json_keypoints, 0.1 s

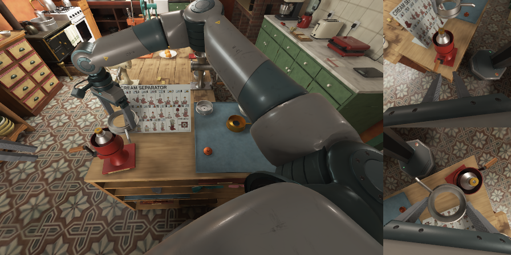R 632 -8 1144, 0 0 -100, 89 46 0, 116. L 649 317 1131, 4 -50 -86, -100 -8 0, 36. Base. Head -32 50. Camera 123 -38 1600, 54 -34 -77, -53 -85 0
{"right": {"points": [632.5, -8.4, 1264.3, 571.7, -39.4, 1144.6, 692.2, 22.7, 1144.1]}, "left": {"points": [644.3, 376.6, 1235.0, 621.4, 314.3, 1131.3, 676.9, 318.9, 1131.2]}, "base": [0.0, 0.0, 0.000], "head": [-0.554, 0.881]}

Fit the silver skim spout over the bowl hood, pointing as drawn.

{"right": {"points": [655.1, 63.5, 1276.7, 596.2, 44.0, 1156.4, 715.5, 83.3, 1157.1]}, "left": {"points": [644.3, 376.5, 1235.0, 621.4, 314.1, 1131.3, 676.9, 318.8, 1131.2]}, "head": [-0.553, 0.880]}
